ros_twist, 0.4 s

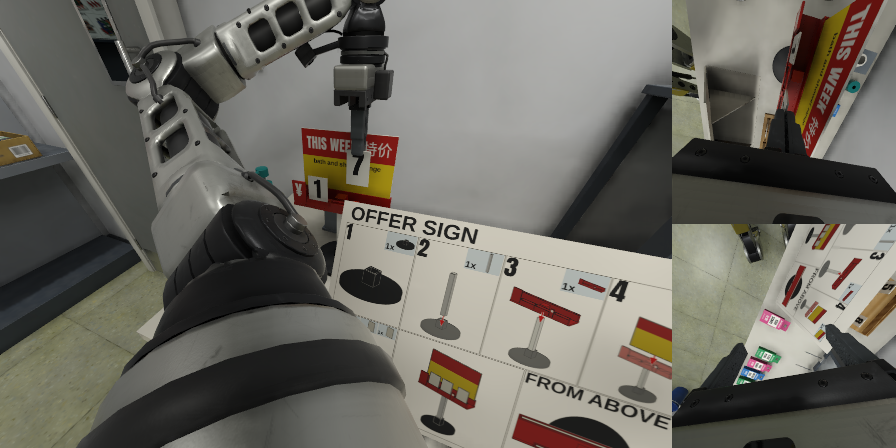R 404 10 354, 0 0 -100, 0 100 0, 110. L 244 459 304, 2 1 -100, 66 75 2, 2. Base. Head 71 36. Camera 69 83 433, 27 77 -58, 94 -33 0

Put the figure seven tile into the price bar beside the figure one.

right_twist: {linear: {x: 0.000, y: 0.000, z: 0.000}, angular: {x: 0.00, y: 0.00, z: 0.00}}
right_gripper: {position: 0.110}
left_twist: {linear: {x: -0.050, y: 0.048, z: -0.082}, angular: {x: -0.02, y: 0.02, z: 0.01}}
left_gripper: {position: 0.000}
cmd_vel: {linear: {x: 0.000, y: 0.000}, angular: {z: 0.000}}
head: {pan: 0.00, tilt: 0.00}
